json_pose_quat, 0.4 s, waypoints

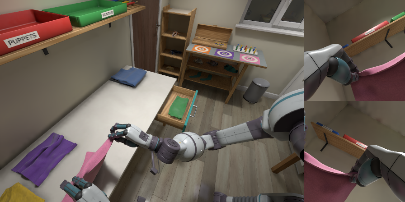R 741 52 1098, 92 11 -38, 39 -1 92, 0, tips 22 45 154, 31 63 155, 7 64 155. L 745 270 1099, 92 -12 -38, -39 -1 -92, 4, tips 22 -48 154, 31 -66 156, 6 -79 151. Base. Camera 462 324 1649, 26 -68 -68, -92 -39 4
{"right": {"position": [0.741, 0.052, 1.098], "rotation": [0.357, 0.570, 0.606, 0.426], "gripper": 0.000, "thumb": [0.022, 0.045, 0.154], "index": [0.031, 0.063, 0.155], "middle": [0.007, 0.064, 0.155]}, "left": {"position": [0.745, 0.270, 1.099], "rotation": [0.355, -0.567, 0.609, -0.427], "gripper": 0.004, "thumb": [0.022, -0.048, 0.154], "index": [0.031, -0.066, 0.156], "middle": [0.006, -0.079, 0.151]}, "base": [0.000, 0.000, 0.000]}

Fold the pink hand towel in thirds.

{"right": {"position": [0.746, -0.001, 1.165], "rotation": [0.347, 0.577, 0.610, 0.418], "thumb": [0.026, 0.087, 0.135], "index": [0.028, 0.036, 0.142], "middle": [0.007, 0.051, 0.148]}, "left": {"position": [0.749, 0.218, 1.166], "rotation": [0.343, -0.573, 0.616, -0.417], "gripper": 0.000, "thumb": [0.026, -0.086, 0.135], "index": [0.028, -0.036, 0.141]}}
